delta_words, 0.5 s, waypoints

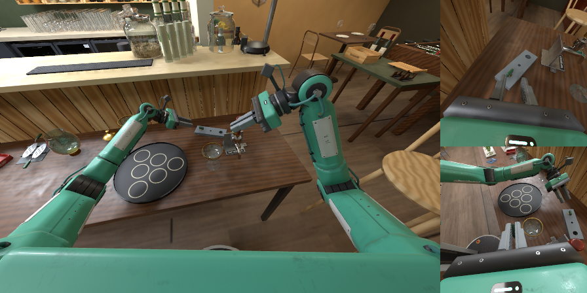R 46 289 339, -81 59 1, 2 0 100, 7. L -164 498 614, 79 53 30, 36 -1 -93, 30. Base. Camera 589, 0 75 67, 100 0 0

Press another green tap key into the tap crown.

R near 1 close 7 L right 20 down 21 away 21 cw 4 close 1 B500500500
